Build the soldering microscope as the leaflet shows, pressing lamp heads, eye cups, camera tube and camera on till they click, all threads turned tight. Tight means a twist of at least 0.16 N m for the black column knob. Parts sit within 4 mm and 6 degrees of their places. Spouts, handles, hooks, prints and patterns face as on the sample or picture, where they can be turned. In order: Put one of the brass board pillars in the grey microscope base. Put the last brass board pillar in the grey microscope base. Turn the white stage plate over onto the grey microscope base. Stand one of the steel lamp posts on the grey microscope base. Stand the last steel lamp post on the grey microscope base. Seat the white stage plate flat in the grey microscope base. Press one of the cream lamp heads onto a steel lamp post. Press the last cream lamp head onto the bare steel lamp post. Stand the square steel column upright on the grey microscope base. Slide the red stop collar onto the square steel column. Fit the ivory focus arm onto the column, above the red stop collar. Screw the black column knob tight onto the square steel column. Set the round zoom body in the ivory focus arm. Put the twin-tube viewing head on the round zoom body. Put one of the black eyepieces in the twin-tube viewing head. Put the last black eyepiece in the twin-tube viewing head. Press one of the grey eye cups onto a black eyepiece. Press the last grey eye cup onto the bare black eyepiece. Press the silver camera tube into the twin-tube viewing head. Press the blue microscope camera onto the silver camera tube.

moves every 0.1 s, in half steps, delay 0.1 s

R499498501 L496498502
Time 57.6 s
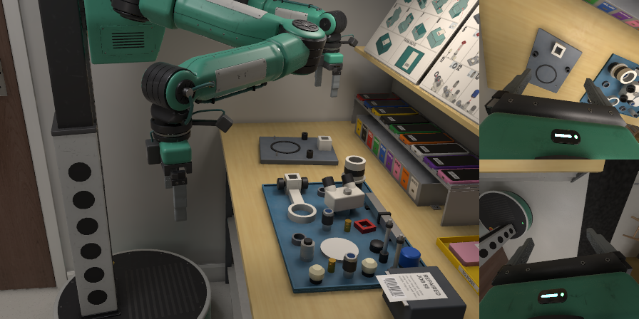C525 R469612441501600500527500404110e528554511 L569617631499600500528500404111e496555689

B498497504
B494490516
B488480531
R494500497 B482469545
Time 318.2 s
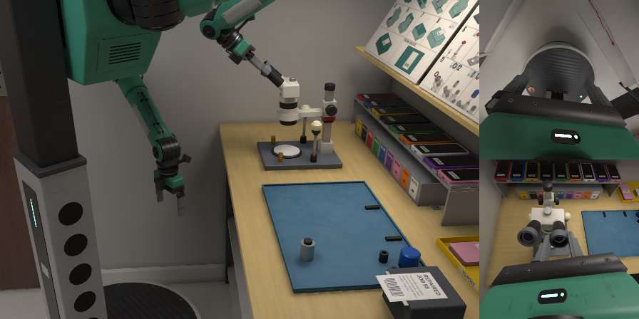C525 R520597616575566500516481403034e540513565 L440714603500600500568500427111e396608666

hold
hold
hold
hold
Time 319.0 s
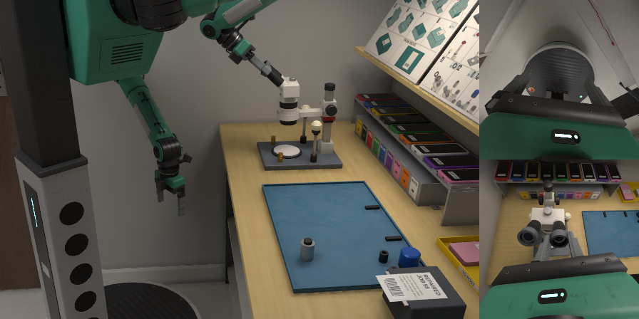C525 R520597616575566501517482403034e540513565 L440714603500600500568500427111e396608666

R527522501
R530526501
R534530502
R537532502
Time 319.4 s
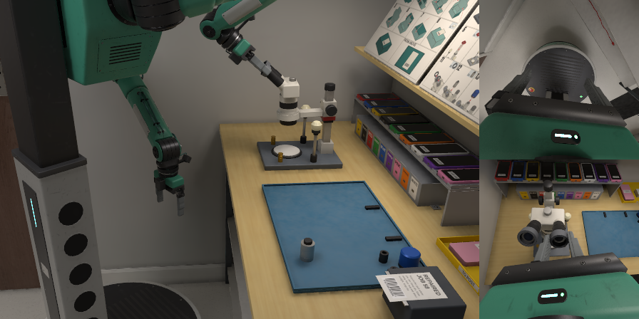C525 R520597616575566501517482403034e540513564 L440714603500600500568500427111e396608666

R537532502
hold
hold
hold
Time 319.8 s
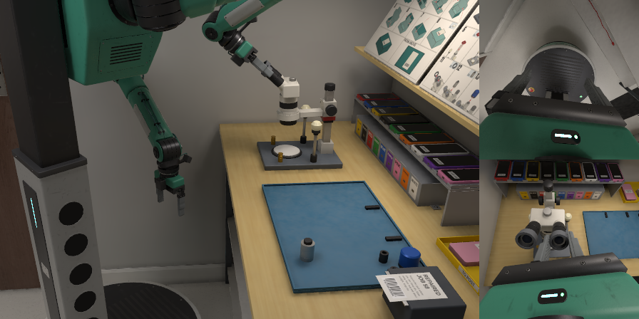C525 R522598616575566501517482403034e541514564 L440714603500600500568500427111e396608666

hold
R518516498
R513510498
R507506498
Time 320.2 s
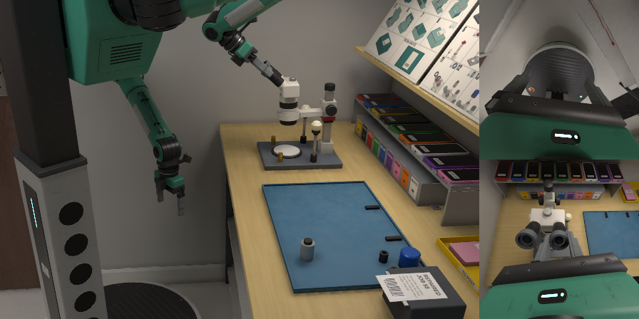C525 R522598616575566501517482403034e541514564 L440714603500600500568500427111e396608666

R504502498 L501500499
R501502499
hold
hold
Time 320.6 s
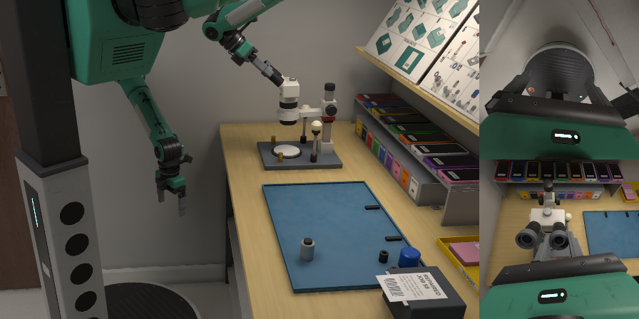C525 R522598616575566501517482403034e541514564 L441714603499600500568501427111e396608666

hold
R503500497500496500500
R503500494500492500500
R501500493500490500500e503490491
R501500493499490499500
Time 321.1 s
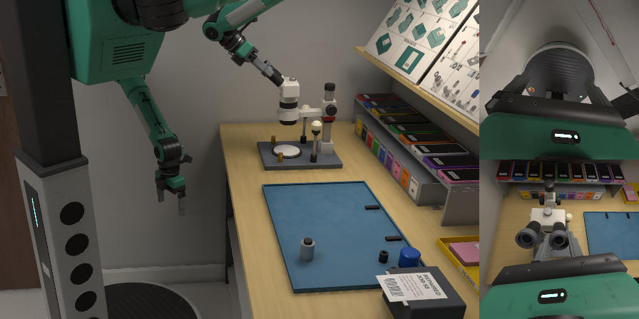C525 R522598616575566503520482404034e541513563 L441714603499600500568501427111e396608666

hold
hold
hold
R500500497500500500513
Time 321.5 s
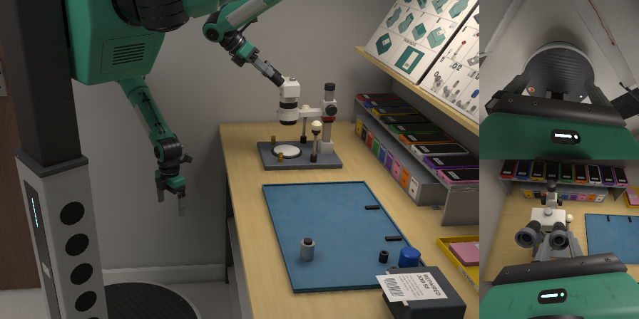C525 R522598615575566506524482405034e541512562 L441714603499600500568501427111e396608666

hold
hold
hold
R489490497
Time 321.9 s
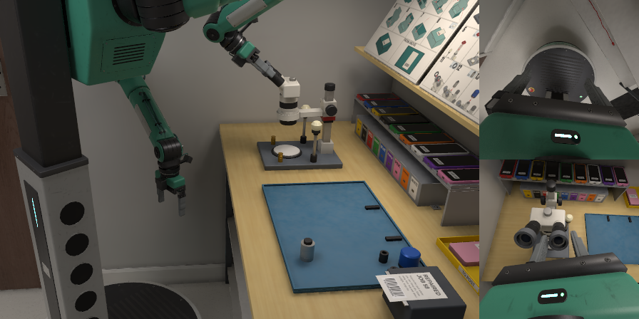C525 R522598615575566506524481405047e541512562 L441714603499600500568501427111e396608666

R473476496
R467456494501500501505
R473434491e497460489
R491426478502502504500e508454463
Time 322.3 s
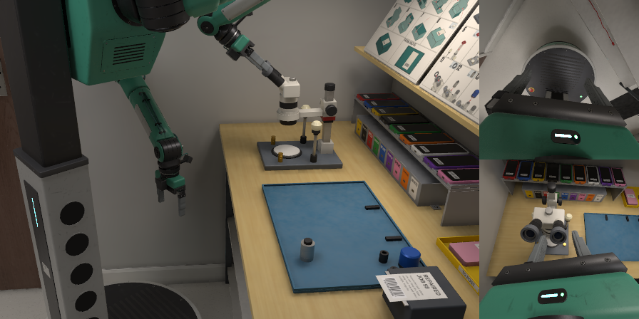C525 R517592614574567506524482405052e540510563 L441714603499600500568501427111e396608666

R514432459505506510500e523456426
R541454434506508514500e538470387
R558480409506508517500e547490354
R562506394506510520500e545512336
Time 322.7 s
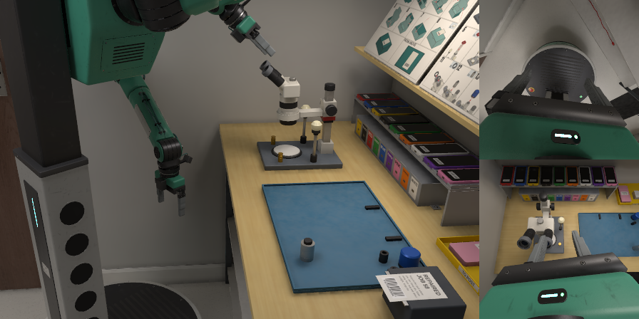C525 R522579604569572506522487403052e545500547 L441714603499600500568500427111e396608666

R558524387508510521500e534528325
R551538388506510520500e519542328
R545546388506512520500e503550329
R538552390506512520500e487572325
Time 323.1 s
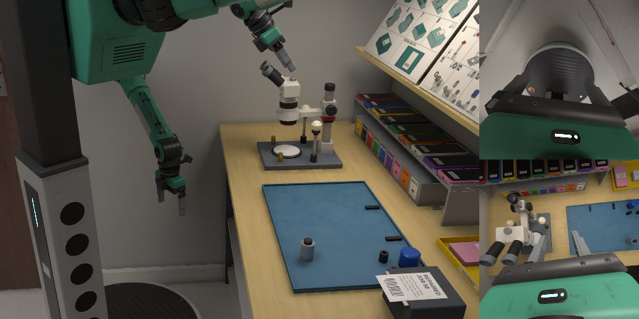C525 R535586580557582505516495401052e552506510 L441714603499600500568501427111e396608666

R535556390505512518500e470588325
R532560387503512520500e447592332
R528562389503512520500
R523562389503514520500
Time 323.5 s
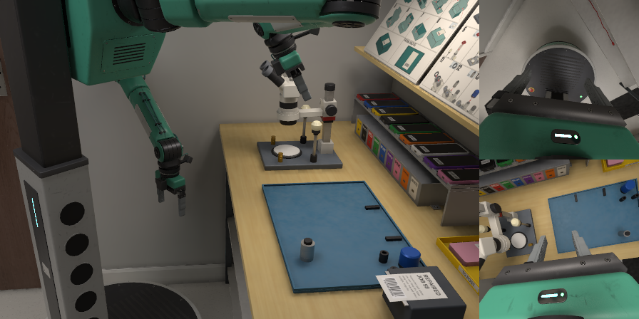C525 R543599556544589504508501400052e545523471 L441714603499600500568501427111e396608666

R518564391503514520500
R514566392503514520500
R510568391503512520500
R506568390502512518500
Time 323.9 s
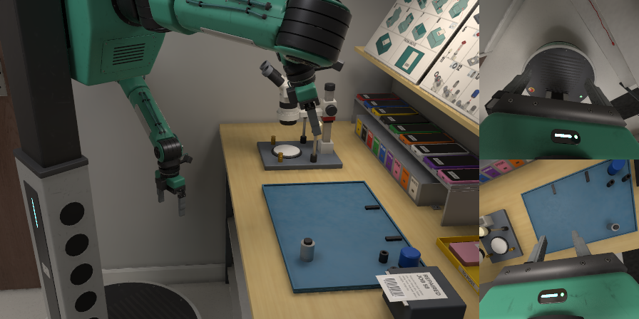C525 R547613532531595503497504400052e525534444 L441714603499600500568501427111e396608666

R501568391501514520500
R496568391501514520500e437494456
R491570393501514520500e451480467
R483570393499514518500
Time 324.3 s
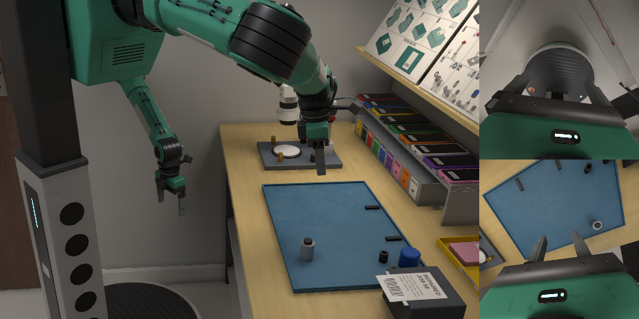C525 R548629508516599502487505401052e508536430 L441714603499600500568501427111e396608666

R475570396499514518500
R466570405500512517500e486478492 Le501502499
R461568419499508513500e507470504
R466562443499504507500e529474516
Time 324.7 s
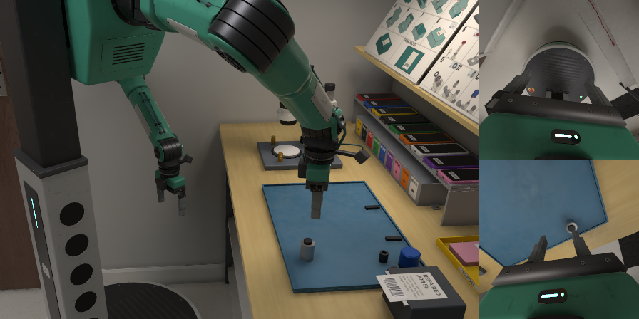C525 R542645486503600502477502403052e500531426 L441714603499600500568501427111e396608666

R481552474e542490526
R491536495499502501500e539500523
R496514502e520500511
hold
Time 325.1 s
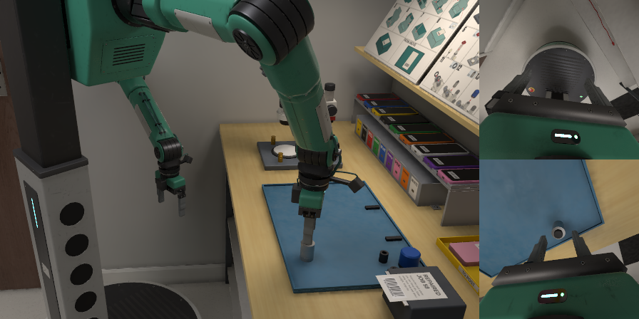C525 R539656481500600501475501403052e507528430 L441714603499600500568501427111e396608666

hold
hold
R497512503
R496528504e533504523
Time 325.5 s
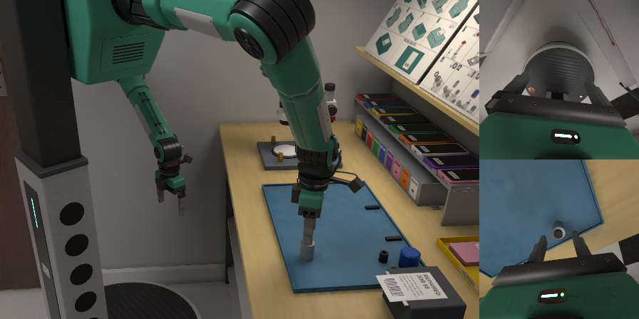C525 R539656480500600501475501403052e508528430 L441714603499600500568501427111e396608666

R497540503e543508533
R497544500e543514533
R497538500
R497528500
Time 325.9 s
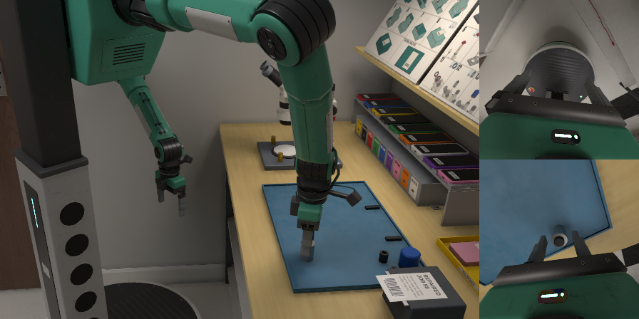C525 R539665481500600501475501403052e516530436 L441714603499600500568501427111e396608666

R496514499
hold
hold
R499498501501500499460
